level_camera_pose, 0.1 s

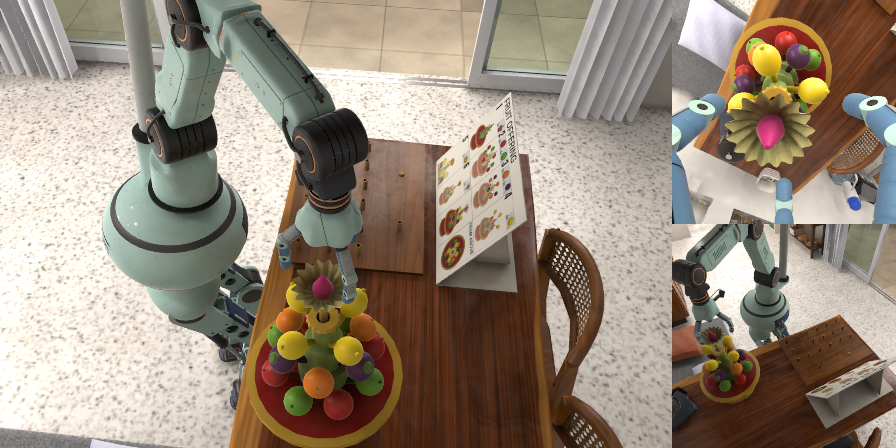R -7 775 562, -1 100 -1, 100 1 -6, 115, tips 0 -65 147, 57 32 146, -57 33 146. Base. Camera 1997, 0 77 64, 100 -1 0
R498694390499600499600501494115t500500500i500500500m500500500 B500500500

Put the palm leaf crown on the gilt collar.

R502691404499600499600501494116i501500500m500500499
